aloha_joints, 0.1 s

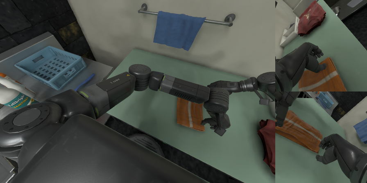R joints 74 43 -80 57 -55 76 91, 541 -253 71, 0 13 -99, -5 99 13, 32, tips 15 24 124, 21 70 125, 4 70 125, -12 71 121, -28 73 109. L joints 73 -9 -89 82 65 -60 10, 339 -243 72, -1 9 -100, -14 99 9, 32, tips 15 -23 124, 21 -70 125, 4 -70 125, -12 -70 121, -28 -72 109. Torso joints 298. Base. Head 26 54. Camera 76 28 576, 49 25 -83, 43 -90 -2
[1.278, -0.162, -1.548, 1.428, 1.141, -1.044, 0.176, 0.33, 0.015, -0.023, 0.124, 0.021, -0.070, 0.125, 0.004, -0.070, 0.125, -0.012, -0.070, 0.121, -0.028, -0.072, 0.109, 1.296, 0.743, -1.392, 0.989, -0.957, 1.321, 1.590, 0.33, 0.015, 0.024, 0.124, 0.021, 0.070, 0.125, 0.004, 0.070, 0.125, -0.012, 0.071, 0.121, -0.028, 0.073, 0.109, 0.298, 0.000, 0.000, 0.000, 0.449, 0.949]

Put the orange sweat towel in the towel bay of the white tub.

[1.283, -0.102, -1.541, 1.511, 1.124, -1.056, 0.216, 0.33, 0.015, -0.023, 0.124, 0.021, -0.070, 0.125, 0.004, -0.069, 0.125, -0.012, -0.070, 0.121, -0.028, -0.072, 0.109, 1.256, 0.816, -1.351, 1.084, -0.907, 1.239, 1.629, 0.36, 0.015, 0.022, 0.124, 0.021, 0.071, 0.125, 0.004, 0.072, 0.125, -0.012, 0.071, 0.121, -0.028, 0.074, 0.109, 0.298, 0.000, 0.000, 0.000, 0.449, 0.949]
